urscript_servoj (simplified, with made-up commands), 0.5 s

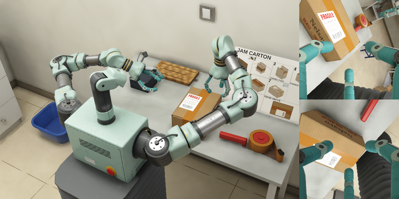R joints 107 39 -84 85 -127 135 -5, 528 -237 265, -2 2 -100, -100 -6 2, 60, tips 0 -38 147, 33 19 147, -33 19 146. L joints 86 53 -75 125 -98 48 -17, 465 45 257, 27 -82 -50, 7 -50 86, 60, tips 0 38 146, 33 -19 146, -33 -19 147. Torso joints 303. Base. Camera -724 -737 1380, 62 44 -65, 52 -85 -7
right: servoj([1.8597, 0.6749, -1.4700, 1.4835, -2.2225, 2.3638, -0.0851])
right: rq_move(147)
right: set_thumb([0.000, -0.038, 0.147])
right: set_index([0.033, 0.019, 0.147])
right: set_middle([-0.033, 0.019, 0.146])
left: servoj([1.5091, 0.9200, -1.3070, 2.1768, -1.7106, 0.8344, -0.3014])
left: rq_move(148)
left: set_thumb([0.000, 0.038, 0.146])
left: set_index([0.033, -0.019, 0.146])
left: set_middle([-0.033, -0.019, 0.147])
set_torso([0.303])
set_base([0.000, 0.000, 0.0000])

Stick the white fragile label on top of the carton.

right: servoj([1.9043, 0.6921, -1.5143, 1.4243, -2.2201, 2.3766, -0.1722])
left: servoj([1.5115, 0.9327, -1.2944, 2.1714, -1.6820, 0.8470, -0.3315])
set_torso([0.305])
set_base([0.000, 0.000, -0.0002])
